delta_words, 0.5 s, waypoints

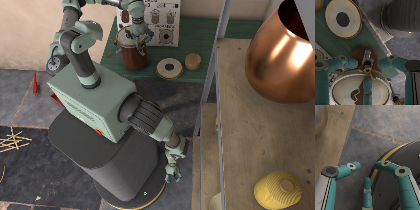R 36 1506 352, 1 91 -42, -94 15 30, 36, tips 0 -26 146, 22 13 147, -22 13 147. L -128 847 934, 0 100 0, -22 0 -98, 43, tips 0 30 133, 26 -15 132, -26 -15 133. Base. Camera 1839, -4 85 53, 100 4 0

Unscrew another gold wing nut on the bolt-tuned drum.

R right 0 open 1t500500501i501500500m500500500 L right 0 cw 25 open 1t500500499i500500500m500500500 B500500500
